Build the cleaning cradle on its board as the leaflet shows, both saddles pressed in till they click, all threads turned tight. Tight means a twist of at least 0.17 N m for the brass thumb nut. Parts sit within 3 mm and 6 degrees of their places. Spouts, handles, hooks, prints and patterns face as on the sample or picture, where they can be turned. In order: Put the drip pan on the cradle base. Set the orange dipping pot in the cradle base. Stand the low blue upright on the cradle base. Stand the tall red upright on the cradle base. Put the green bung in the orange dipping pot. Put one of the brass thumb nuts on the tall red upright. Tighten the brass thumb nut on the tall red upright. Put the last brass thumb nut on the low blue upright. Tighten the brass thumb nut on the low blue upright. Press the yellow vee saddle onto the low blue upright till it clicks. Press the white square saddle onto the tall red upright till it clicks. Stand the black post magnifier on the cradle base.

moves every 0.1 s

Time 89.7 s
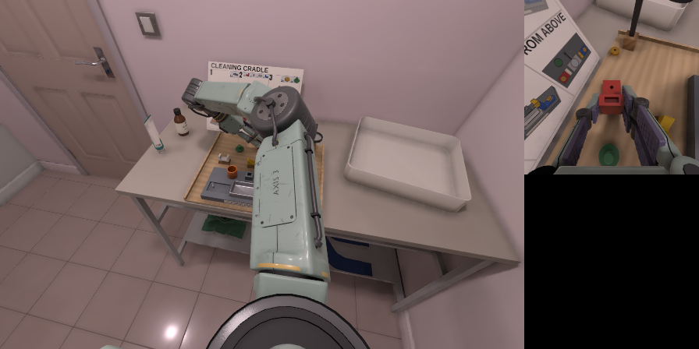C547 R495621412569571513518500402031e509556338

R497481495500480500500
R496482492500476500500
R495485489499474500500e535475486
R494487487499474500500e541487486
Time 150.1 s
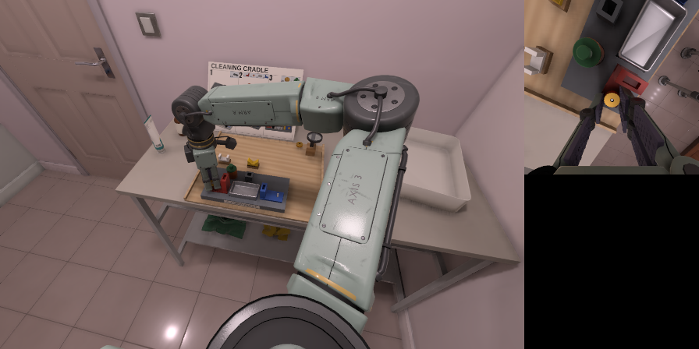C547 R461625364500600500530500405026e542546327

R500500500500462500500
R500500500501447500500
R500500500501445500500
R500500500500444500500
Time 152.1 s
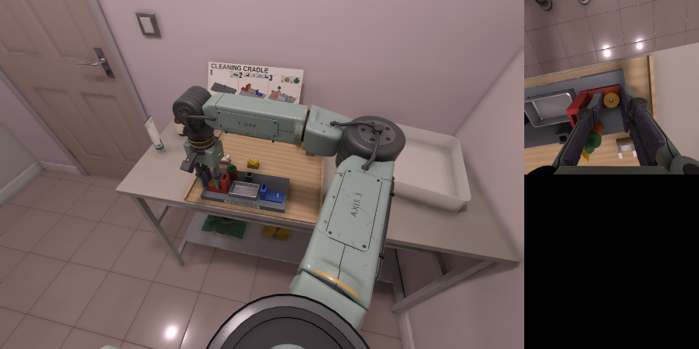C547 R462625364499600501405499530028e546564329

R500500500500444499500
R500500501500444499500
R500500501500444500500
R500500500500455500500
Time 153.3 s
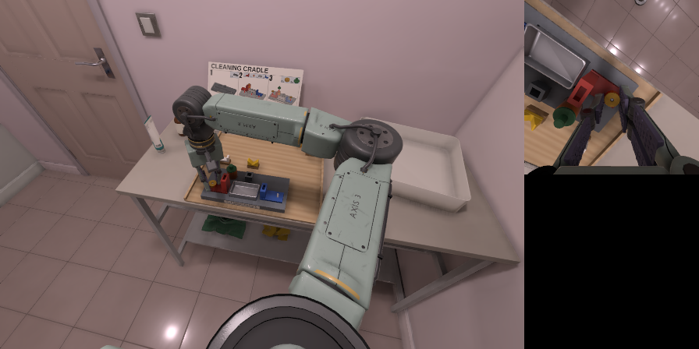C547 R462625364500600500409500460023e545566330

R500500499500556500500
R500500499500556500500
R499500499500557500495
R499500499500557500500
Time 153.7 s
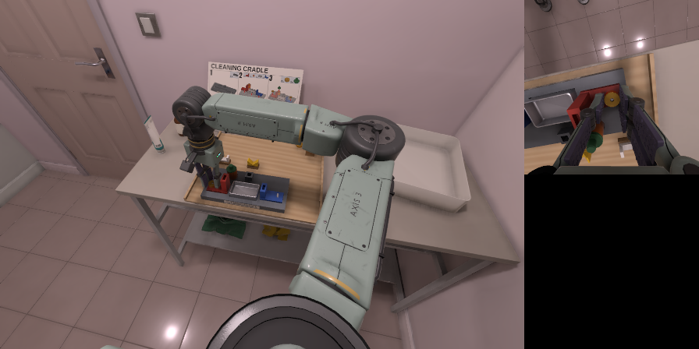C547 R462625364500600500414500550023e545564329

R499500500500555501500
R499500500500556501500
R499500500500554501500
R499500500500540501500
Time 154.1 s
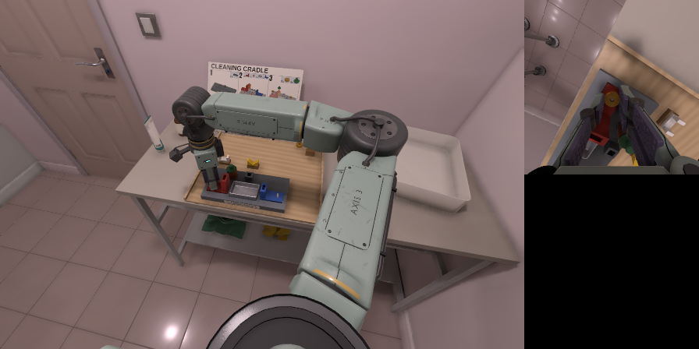C547 R462625364500600500474500597022e545561329

R499500500500527501500
R500500500500497500500
hold
hold
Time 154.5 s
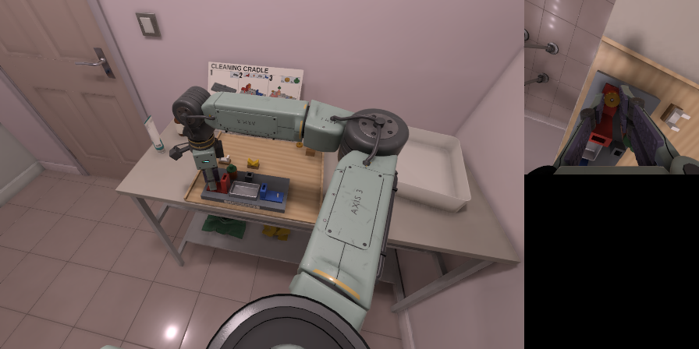C547 R462625364500600500477500597022e545561329

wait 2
R500500500500503500490
R500500500500507500500
R500500500500510500500
R500500500500510500500
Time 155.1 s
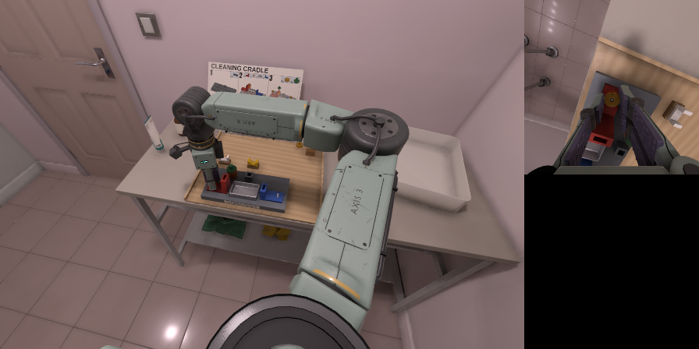C547 R462625364500600500483500599022e545561329

R500500500500507500500
R500500500500505500500
hold
hold
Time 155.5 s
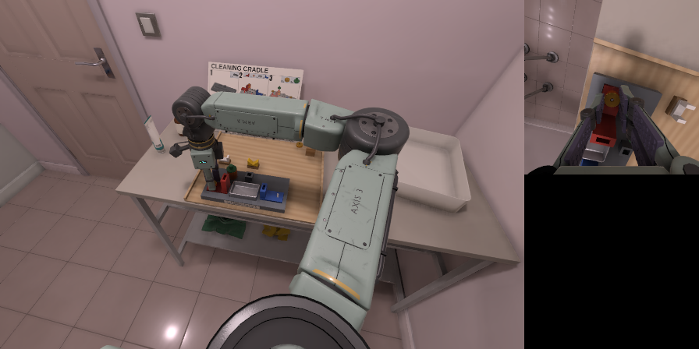C547 R462625364500600500491500600022e545560329

R500500500500501500510
R500500500500501500506
hold
hold
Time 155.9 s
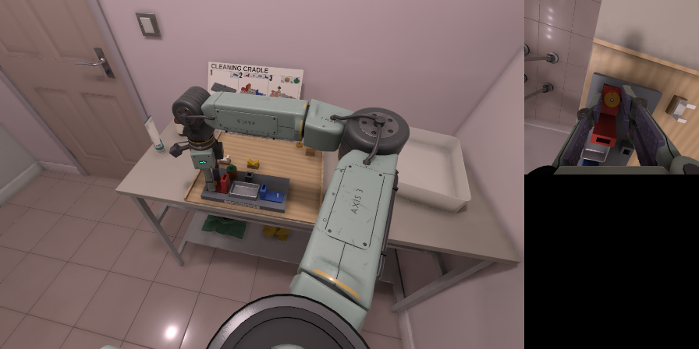C547 R462625364500600500492500600028e545560329

R500498500
R500487500
R500475501
R502463502
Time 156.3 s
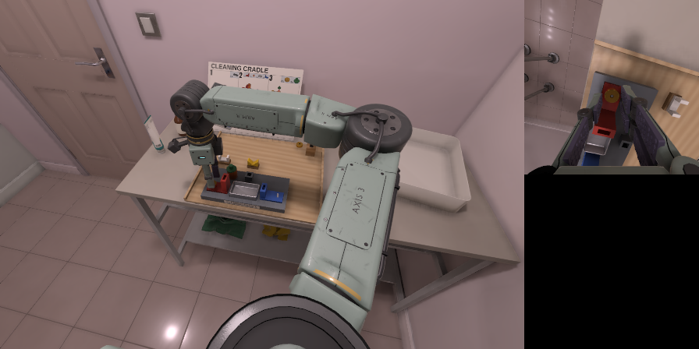C547 R462621364500600500492500600028e545558328

R506460504500501500500
R517473511500509500500
R527490519500519500518
R533501524499531500500
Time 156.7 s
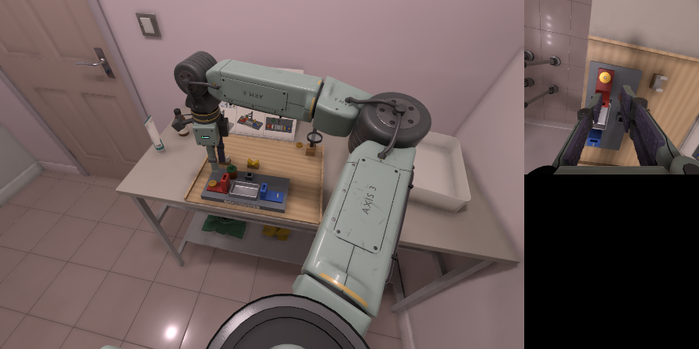C547 R468608369500600501506499600030e548552326

R533504524499540500500
R533505524500547500500
R533505524501548500500
R532506524501548500500
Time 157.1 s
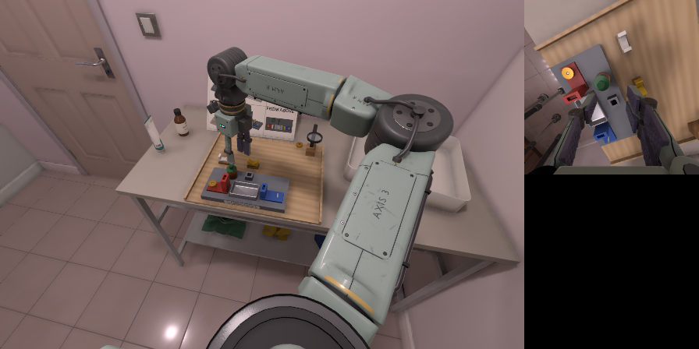C547 R481610377500600500559500581046e553551322

R533506523500547499500
R533507524500548499500
R532507524500547500500
R533507524501549500500
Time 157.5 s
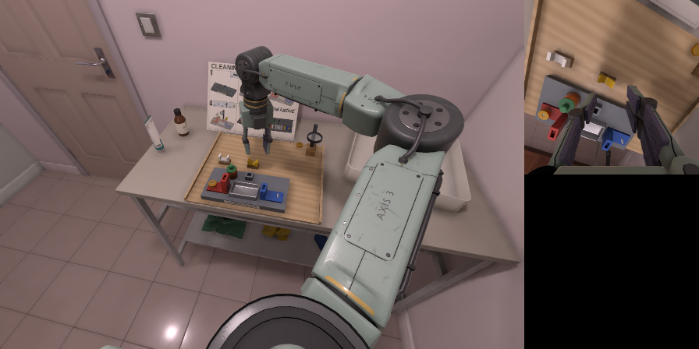C547 R497613389500600499599500514046e555550320

R532507523501548500500
R532508523500547500500
R531509522500547500500
R531509522500547499500
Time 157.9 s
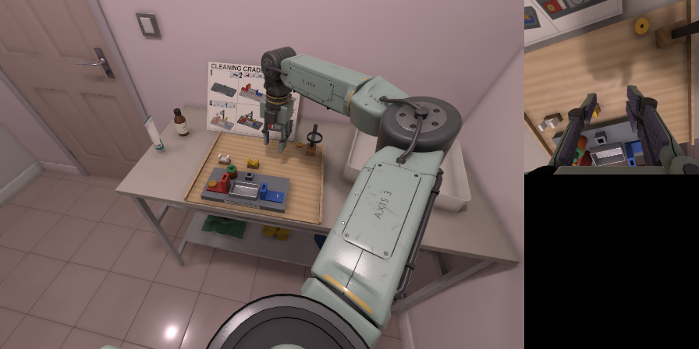C547 R509616398499600499588500453046e555551321

R531509523501547499500
R532510524501548499500
R532511523501548500500
R531512522500545500500
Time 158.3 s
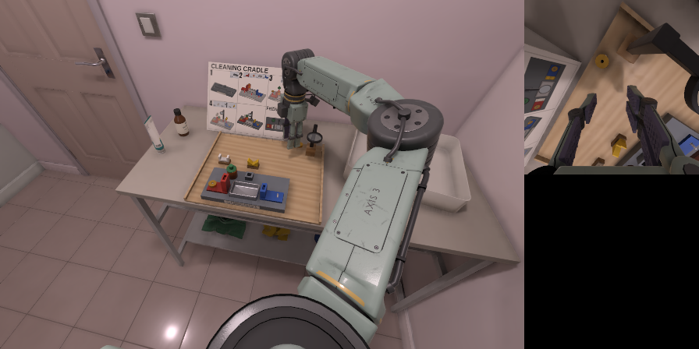C547 R524621409500600500529500404046e552553323

R529513521500542499500
R521513516501531499500
R513511510501520499500
R506506504500509500500
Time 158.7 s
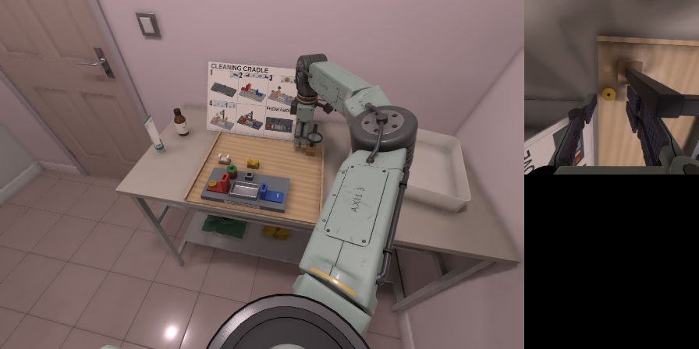C547 R534626416500600500481500402046e548558327

R502502502
R500500500
hold
R499501500
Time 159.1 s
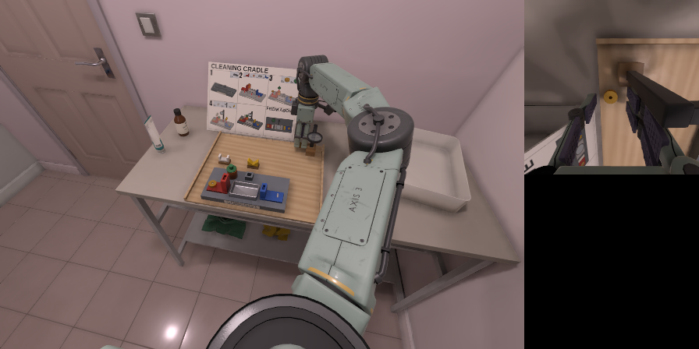C547 R534627416500600500479500402046e548559327

R498505501
R497509502501499499500
R498511501
R499509500500500500470
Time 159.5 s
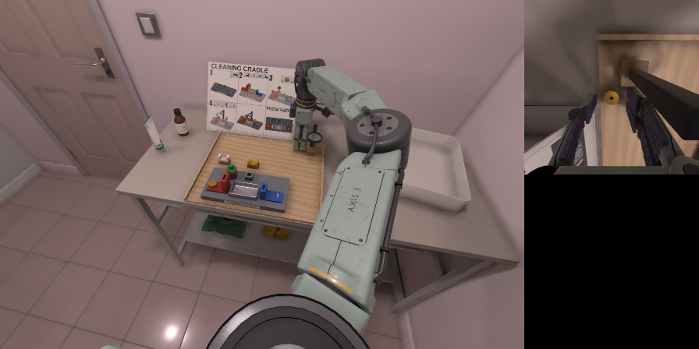C547 R533630417501600500480501402046e548560328

R500506500
R500504500
R500502500
hold
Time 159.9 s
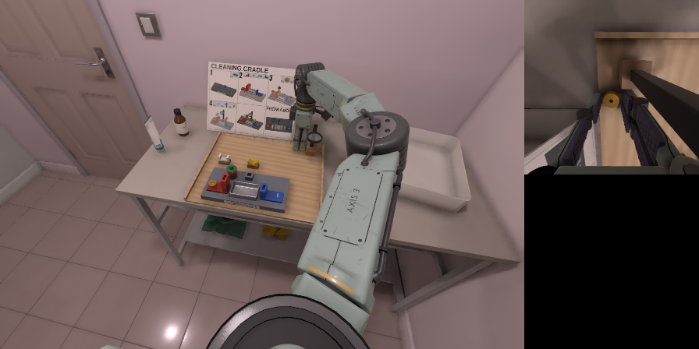C547 R533632417500600500480500402026e548561328

hold
hold
hold
R500500500500500500491
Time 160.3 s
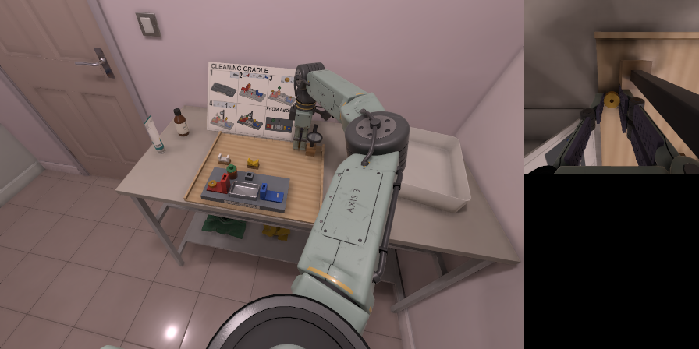C547 R533632417500600500480500402022e548561328

hold
hold
R498488499500498500500
R495477496500495500500
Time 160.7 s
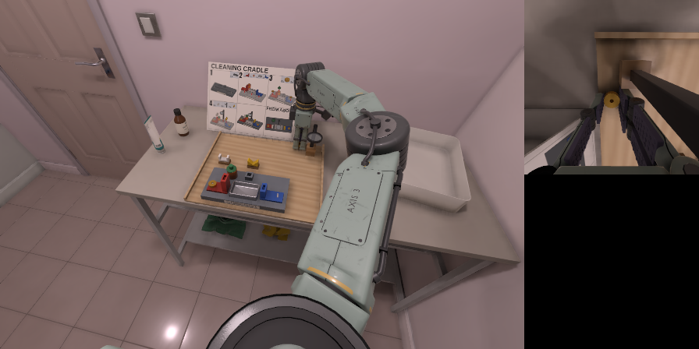C547 R533630416500600500481500402022e548560327

R486468487500487500500
R476468478500477500500
R471471469500466500500
R470477462499457500500e520484481
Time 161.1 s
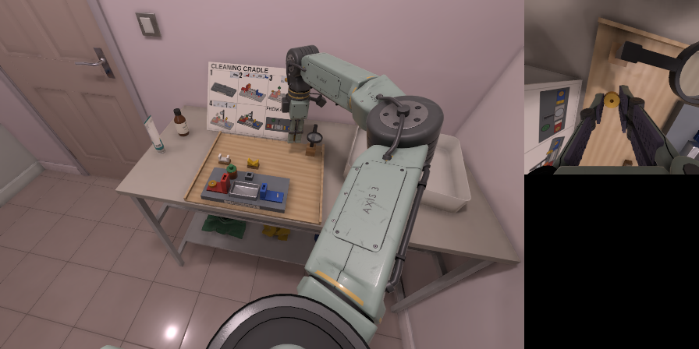C547 R526618410501600501505501400022e553550322

R472483458499454500500
R475487456499454501500
R478489453499454501500
R481492451499454500500
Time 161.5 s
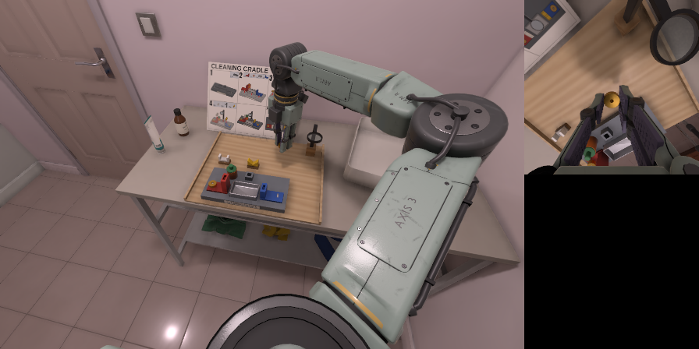C547 R513611389500600502572501431022e562545312

R486495448498453500500
R490498447498454500500
R495503447499459500500
R499508448499465500500
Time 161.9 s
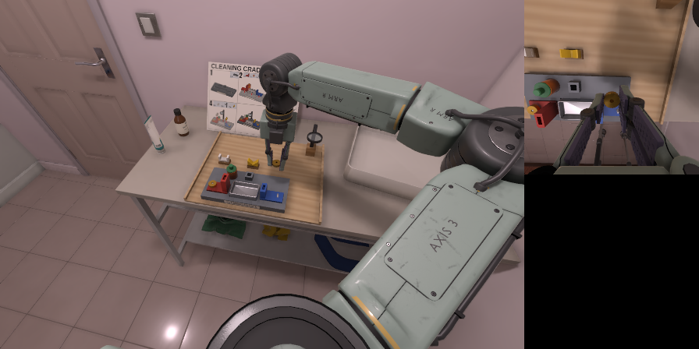C547 R509610367501600502599499490022e572545301

R502516459498477500500
R503524472498487501500
R503525486
R501518495500499500500
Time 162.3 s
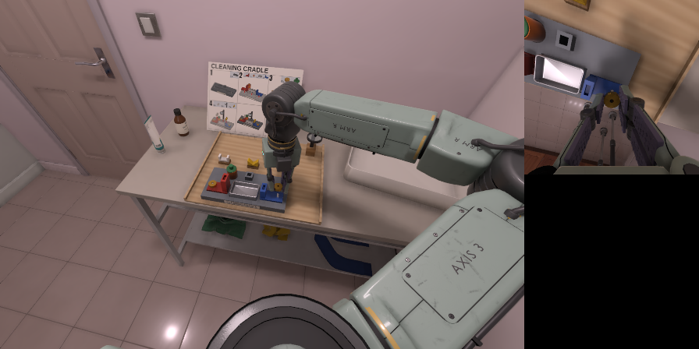C547 R510618354500600500599500513022e578549295

R500509499
R500503500
hold
hold
R500500500
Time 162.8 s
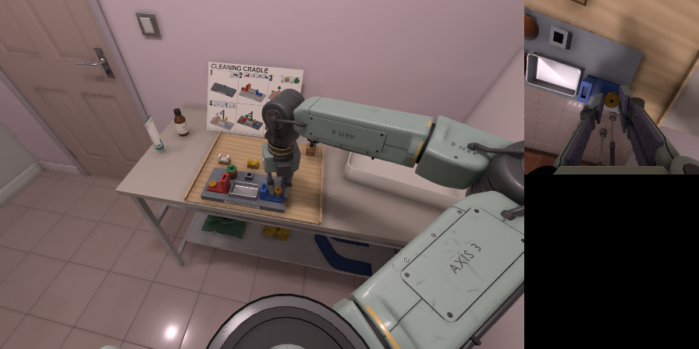C547 R510621354500600500599500513022e578550295

R500502500
R501503500
R501504499
R500505499
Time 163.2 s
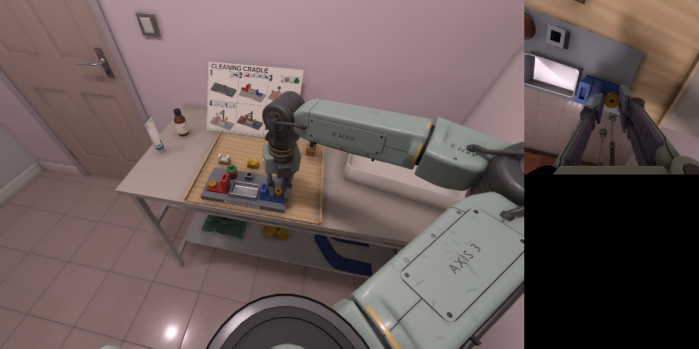C547 R510622354500600501599500513022e578550295

R500505500
R500505500
R500505500
R500504500
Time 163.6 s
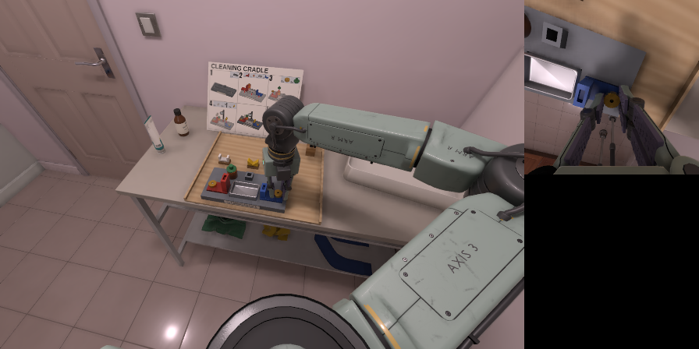C547 R510625354500600501599500513022e578551295

R500502500
R500500500
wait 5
R500500500500523500507
R500500500500546500500
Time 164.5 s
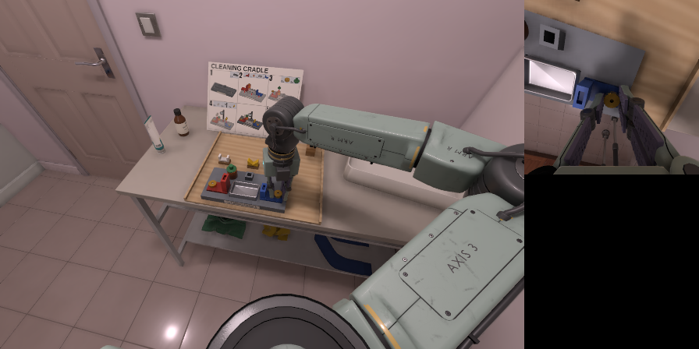C547 R510625354500600500600500500022e578551295

R500500500500555500500
R500500500500556500500
R501500500500556500500e497491499
R501500500500555500500e502505500
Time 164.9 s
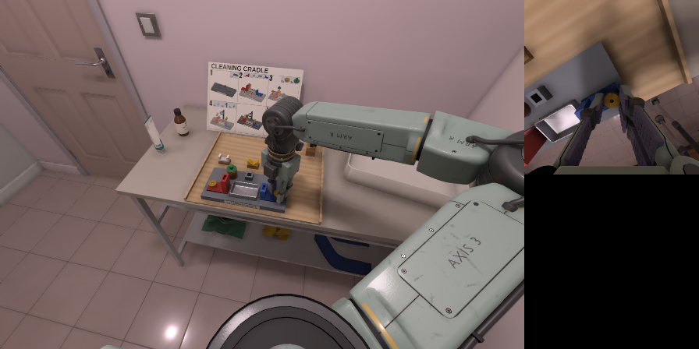C547 R510625354500600500568500427023e577546295

R501500500500557500500
R501500500500553500500
R501500500500540500500
R501500500500520500510
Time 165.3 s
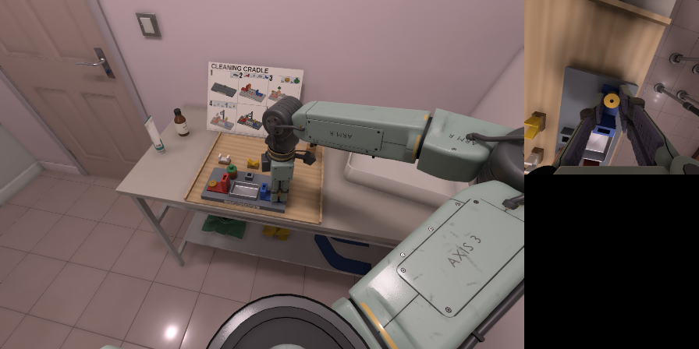C547 R510625354500600500502500400023e576544295

R501500500500488500505
R500500500500459500500e506514500
R499500500500445500500
R500501500500444500500
